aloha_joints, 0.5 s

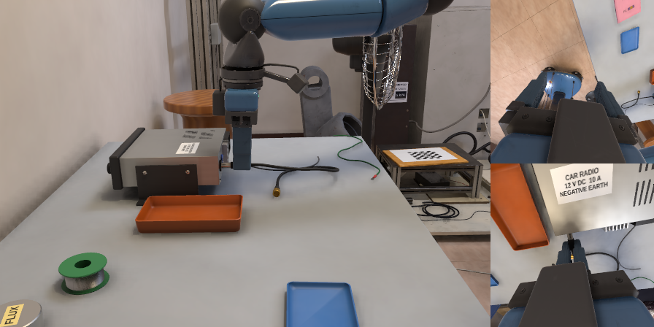R joints 37 30 59 -1 -87 19, 505 -545 60, 2 -3 -100, -83 -56 0, 10. L joints -26 52 58 0 -110 26, 634 -58 274, 0 0 -100, 0 -100 0, 94. Torso joints 755. Camera 1100 -97 311, -76 -56 -33, -59 81 -3
[-0.459, 0.904, 1.014, 0.000, -1.918, 0.459, 1.00, 0.654, 0.523, 1.036, -0.014, -1.521, 0.328, 0.11, 0.755]

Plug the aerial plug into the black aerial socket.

[-0.460, 0.907, 1.007, -0.001, -1.915, 0.459, 1.00, 0.655, 0.533, 1.019, -0.015, -1.506, 0.326, 0.01, 0.755]
